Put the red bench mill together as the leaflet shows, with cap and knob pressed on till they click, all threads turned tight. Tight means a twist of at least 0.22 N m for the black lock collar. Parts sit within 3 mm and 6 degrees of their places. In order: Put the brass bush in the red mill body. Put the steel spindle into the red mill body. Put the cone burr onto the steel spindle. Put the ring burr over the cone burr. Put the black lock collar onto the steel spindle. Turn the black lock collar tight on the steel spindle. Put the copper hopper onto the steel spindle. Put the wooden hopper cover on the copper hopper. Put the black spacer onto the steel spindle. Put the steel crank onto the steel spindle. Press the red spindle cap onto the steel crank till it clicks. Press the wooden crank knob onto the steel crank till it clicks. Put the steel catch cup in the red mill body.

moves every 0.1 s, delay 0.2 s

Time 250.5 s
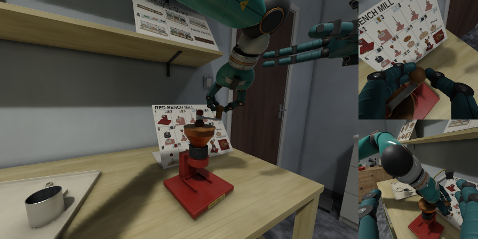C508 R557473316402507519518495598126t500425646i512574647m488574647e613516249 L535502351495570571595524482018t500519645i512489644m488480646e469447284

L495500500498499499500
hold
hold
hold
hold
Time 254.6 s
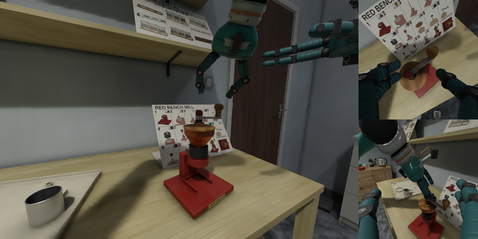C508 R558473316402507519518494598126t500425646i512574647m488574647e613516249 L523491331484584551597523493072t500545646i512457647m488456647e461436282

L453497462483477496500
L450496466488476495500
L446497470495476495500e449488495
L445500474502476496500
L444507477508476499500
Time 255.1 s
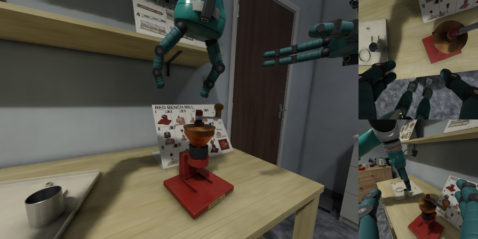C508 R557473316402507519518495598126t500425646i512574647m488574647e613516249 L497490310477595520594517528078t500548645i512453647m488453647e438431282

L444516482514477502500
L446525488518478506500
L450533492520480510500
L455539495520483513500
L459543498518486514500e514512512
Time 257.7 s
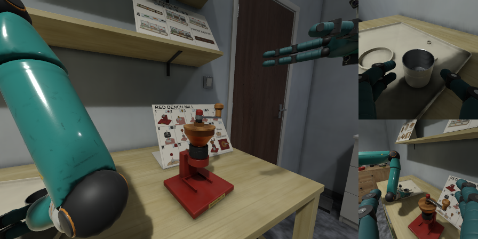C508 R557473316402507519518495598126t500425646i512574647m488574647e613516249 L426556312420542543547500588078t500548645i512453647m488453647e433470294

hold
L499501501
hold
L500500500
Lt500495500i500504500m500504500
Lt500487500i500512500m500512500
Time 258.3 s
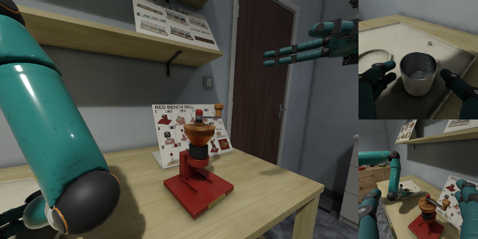C508 R557473316402507519518495598126t500425646i512574647m488574647e613516249 L423557313420542542547500588078t500548645i512453647m488453647e431470294

Lt500488500i500512500
Lt500489500i500512500m500512500
Lt500498500i500502500m500502500
Lt500494499i500504499m500504499
Lt500490498i500507499m500506499
Lt500489498i500508499m500507499
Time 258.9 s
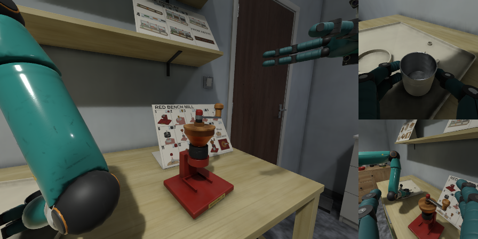C508 R557473316402507519518495598126t500425646i512574647m488574647e613516249 L423557313420542543547500588053t500535645i512465647m488465647e431470294

Lt500488498i500510499m500509499
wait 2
L501491500
L504483500500501499500
L517482501500503499500
L531485502500505500500
L544491503500508501500
L553496503500509501500e539502501
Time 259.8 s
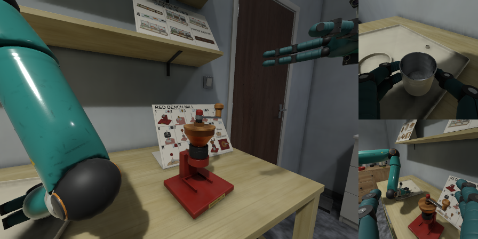C508 R557473316402507519518494598126t500425646i512574647m488574647e613516249 L429551313422543545550500587052t500535645i512465647m488466647e434465293

L555499502500509500500e541504499
L555498502500510500500
L555499502500510500500
L556499501500510500500
L555499501500509500500e542499489
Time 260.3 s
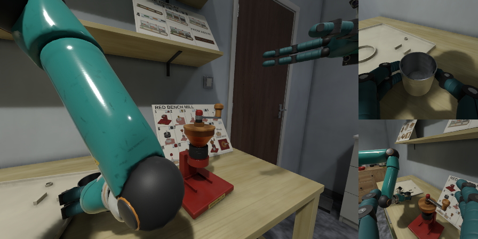C508 R557473316402507518518495598126t500425646i512574647m488574647e613516249 L458549315430542558564500577052t500535645i512465647m488466647e455467293

L555499501500509499500e545495485
L556499500500510499500e540499485
L555499499500510500500
L554499499500510500500
L554498499500509500500
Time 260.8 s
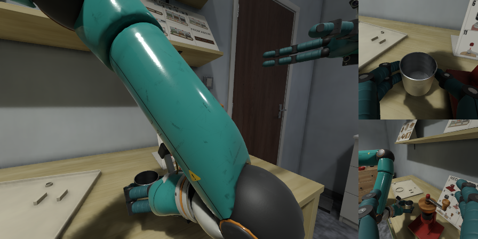C508 R557473316402507518518495598126t500425646i512574647m488574647e613516249 L489549315442543569577500564052t500535645i512465647m488466647e477469285

L553499499500509500500
L550499498500509499500
L544499499500508499500
L539500501500507500500
L528503508500506500500
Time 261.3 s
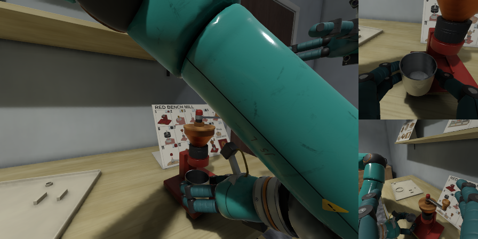C508 R557473316402507519518495598126t500425646i512574647m488574647e613516249 L518548315454543578586500551052t500535645i512465647m488466647e492473276

L515507515500504499500
L504508517e496511502
L498507514
L496503509
L498501503500501500500
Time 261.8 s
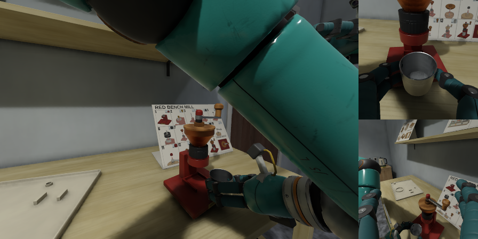C508 R557473316402507519518494598126t500425646i512574647m488574647e613516249 L528550321459543580589500545052t500535645i512465647m488466647e494478274

L500500500
hold
hold
L499502500
L498503500
L498504500
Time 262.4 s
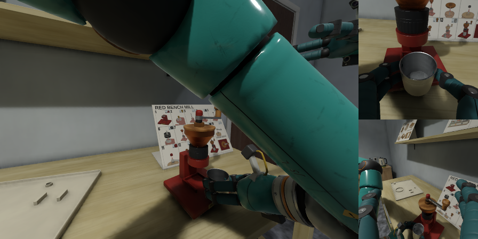C508 R557473316402507519518495598126t500425646i512574647m488574647e613516249 L527551323460543581590500544052t500535645i512465647m488466647e493479275

L499505500
L500505500
L500505499
L500500500
hold
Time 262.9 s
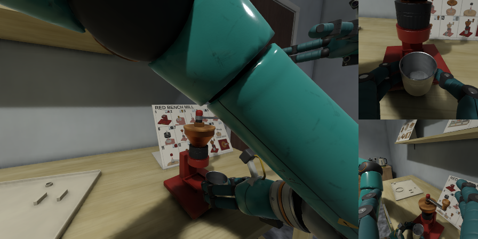C508 R557473316402507519518494598126t500425646i512574647m488574647e613516249 L526553323460543581590500545052t500535645i512465647m488466647e493481274

L500500500
hold
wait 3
L500499500
hold
hold
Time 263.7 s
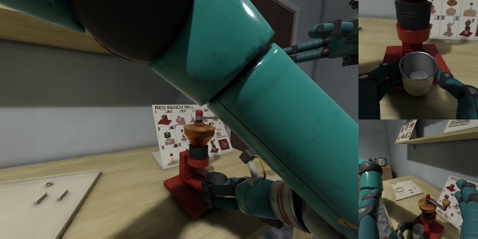C508 R557473316402507519518495598126t500425646i512574647m488574647e613516249 L526553323460543581590500544052t500535645i512465647m488466647e493480275

hold
L499499502
L497500504
L496500504
L496500504
L497500505
L497500505
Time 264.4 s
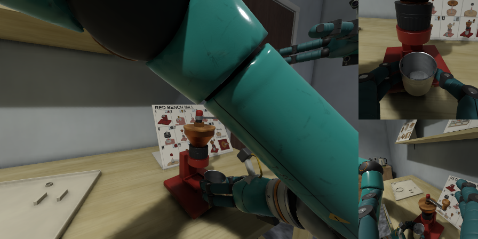C508 R557473316402507519518495598126t500425646i512574647m488574647e613516249 L525553324460543581590500544052t500535645i512465647m488466647e492480276

L497500504
L497500504
L497500504
L497500504
L496500505
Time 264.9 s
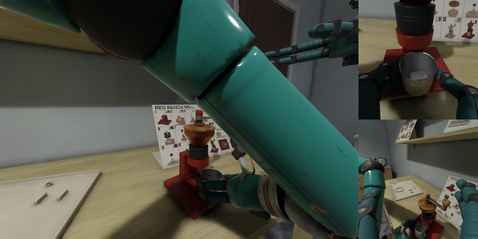C508 R557473316402507519518495598126t500425646i512574647m488574647e613516249 L523553327460543581590500544052t500535645i512465647m488466647e491479277

L496500505
L497500504
L497500504
L497500504
L497500504
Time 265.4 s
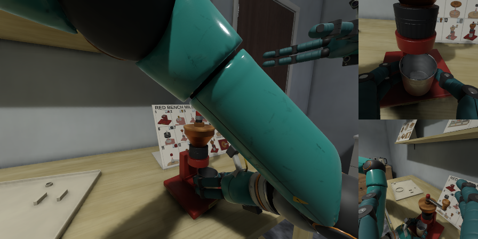C508 R557473316402507519518495598126t500425646i512574647m488574647e613516249 L522553329460543581590500545052t500535645i512465647m488466647e489479278

L497500504
L497500505
L497500505
L496500505
L496500504
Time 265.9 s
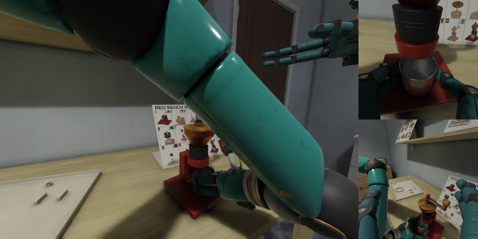C508 R557473316402507519518495598126t500425646i512574647m488574647e613516249 L520553332460543581590500544052t500535645i512465647m488466647e488479279

L497500504
L497500504
L497500504
L497500504
L497499505
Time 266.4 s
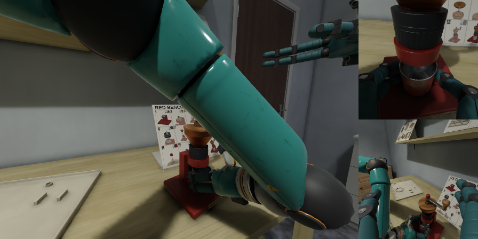C508 R557473316402507519518495598126t500425646i512574647m488574647e613516249 L518553334460543581590500544052t500535645i512465647m488466647e487478280

L497499505
L497500504
L497500504
L497500504
hold
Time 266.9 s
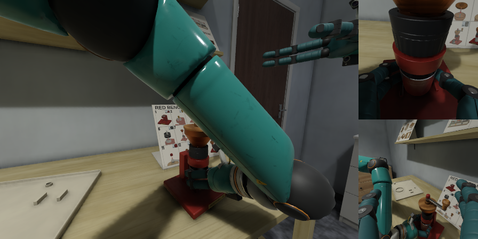C508 R557473316402507519518495598126t500425646i512574647m488574647e613516249 L516553337460543581590500544052t500535645i512465647m488466647e485478281

L499500501
hold
hold
Lt500491499i500507499m500506499
Lt500497500i500503500m500502500
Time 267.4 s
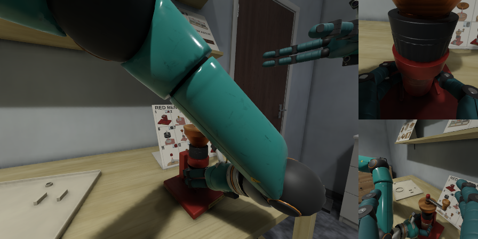C508 R557473316402507519518495598126t500425646i512574647m488574647e613516249 L516553337460543581590500544052t500535645i512465647m488466647e485478281

Lt500501500i500499500m500499500
Lt500502500i500498500m500498500
Lt500503500i500496500m500496500
Lt500504500i500495500m500495500
Lt500507500i500494500m500493500
Li500495500
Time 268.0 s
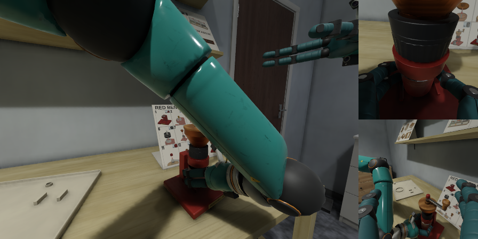C508 R557473316402507519518495598126t500425646i512574647m488574647e613516249 L515553338460543581590500545060t500539646i512462647m488462647e485478281

hold
hold
L501500498
L504498491
L508496484
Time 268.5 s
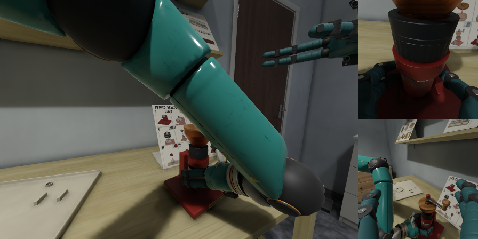C508 R557473316402507519518495598126t500425646i512574647m488574647e613516249 L515553337460543581590500545070t500544646i512457647m488457647e485478281

L509495476
L508494471
L508494469
L507494469
L506495469
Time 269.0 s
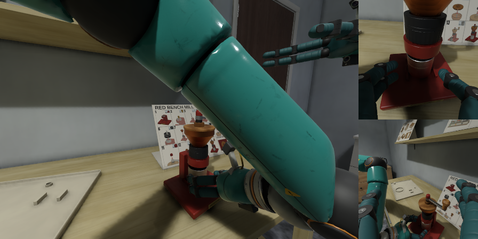C508 R557473316402507519518495598126t500425646i512574647m488574647e613516249 L520550324460543581590500544070t500544646i512457647m488457647e489475278

L505495472
L504496477
L504497483
L502498491
hold
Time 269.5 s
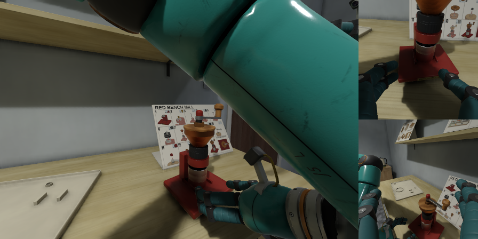C508 R557473316402507519518495598126t500425646i512574647m488574647e613516249 L523548310460543581590500544070t500544646i512457647m488457647e492473275

hold
hold
hold
hold
hold
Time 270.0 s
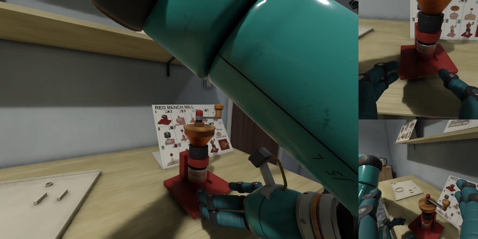C508 R557473316402507519518495598126t500425646i512574647m488574647e613516249 L523548309460543581590500544070t500544646i512457647m488457647e493473275

hold
hold
hold
hold
hold
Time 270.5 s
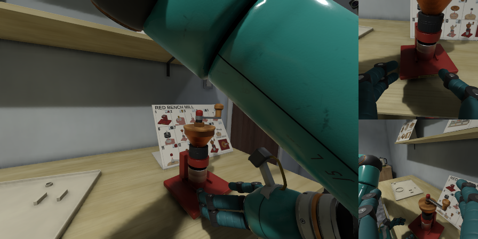C508 R557473316402507519518495598126t500425646i512574647m488574647e613516249 L523548310460543581590500544070t500544646i512457647m488457647e493473275

done
